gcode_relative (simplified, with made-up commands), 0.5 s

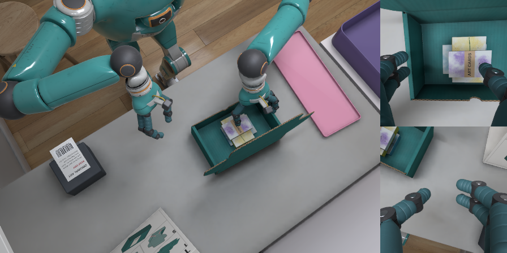R 497 -200 1021, 47 4 -88, 39 -91 16, 35, tips 0 -27 146, 12 25 146, -12 25 146. L 598 62 937, 31 3 -95, -16 -98 -8, 96, tips 0 58 145, 12 -55 147, -12 -55 147. Base. Camera 772 -307 1948, -24 17 -96, 56 83 1

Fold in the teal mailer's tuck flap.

T1 G91 G1 X0.0 Y0.0 Z0.0 A0.0 B0.0 C0.0 S34.8
T2 G91 G1 X0.9 Y3.2 Z1.7 A0.0 B-0.7 C-0.4 S97.5
